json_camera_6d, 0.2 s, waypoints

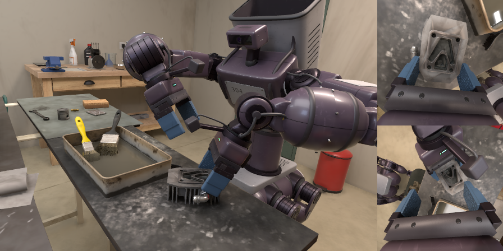R -11 -3 566, 49 87 9, -34 28 -90, 94. L 47 114 554, -49 83 26, -3 -32 95, 82. Camera 326, 7 -95 -31
{"right": {"position": [-0.011, -0.003, 0.566], "rotation": [0.804, -0.409, -0.431, -0.338, 0.281, -0.898], "gripper": 0.094}, "left": {"position": [0.047, 0.114, 0.554], "rotation": [-0.872, -0.456, -0.177, -0.027, -0.317, 0.948], "gripper": 0.082}}

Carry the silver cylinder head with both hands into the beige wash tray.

{"right": {"position": [0.010, 0.056, 0.575], "rotation": [0.809, -0.412, -0.419, -0.325, 0.280, -0.903], "gripper": 0.094}, "left": {"position": [0.090, 0.119, 0.558], "rotation": [-0.829, -0.547, 0.116, 0.317, -0.290, 0.903], "gripper": 0.071}}
